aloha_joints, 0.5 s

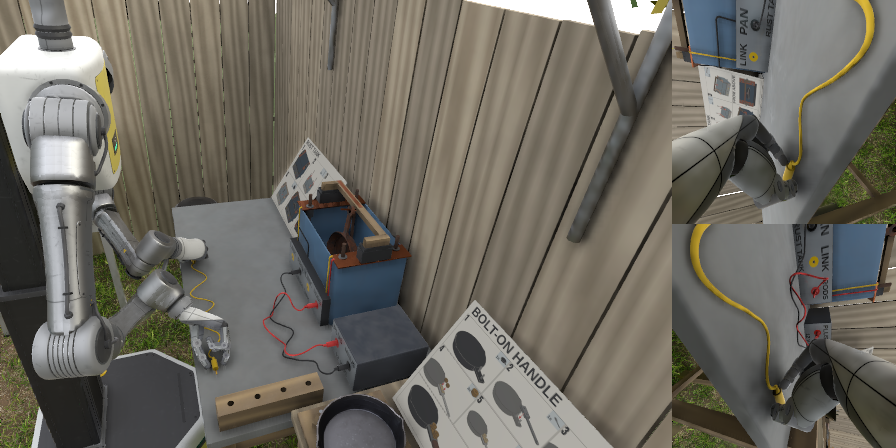R joints -5 39 -73 104 -42 -96 66, 287 -314 14, -1 -71 -70, 100 -1 0, 12, tips 15 31 134, 16 72 136, 7 47 80, -11 43 71. L joints -10 12 -67 91 -56 -97 54, 286 139 13, 0 71 -71, -100 0 0, 12, tips 15 -31 134, 16 -71 136, 7 -47 80, -11 -43 71. Torso joints 859. Base. Camera 216 -1111 918, 36 77 -52, 93 -37 9
[-0.179, 0.207, -1.177, 1.583, -0.986, -1.695, 0.940, 0.12, 0.015, -0.031, 0.134, 0.016, -0.071, 0.136, 0.007, -0.047, 0.080, -0.011, -0.043, 0.071, -0.096, 0.680, -1.270, 1.816, -0.735, -1.669, 1.150, 0.12, 0.015, 0.031, 0.134, 0.016, 0.072, 0.136, 0.007, 0.047, 0.080, -0.011, 0.043, 0.071, 0.859, 0.000, 0.000, 0.000]

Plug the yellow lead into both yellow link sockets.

[-0.180, 0.206, -1.177, 1.582, -0.983, -1.695, 0.940, 0.00, 0.016, -0.038, 0.134, 0.017, -0.061, 0.135, 0.007, -0.047, 0.079, -0.011, -0.043, 0.071, -0.096, 0.681, -1.270, 1.817, -0.731, -1.667, 1.149, 0.00, 0.016, 0.039, 0.134, 0.017, 0.061, 0.135, 0.007, 0.048, 0.080, -0.011, 0.043, 0.071, 0.859, 0.000, 0.000, 0.000]
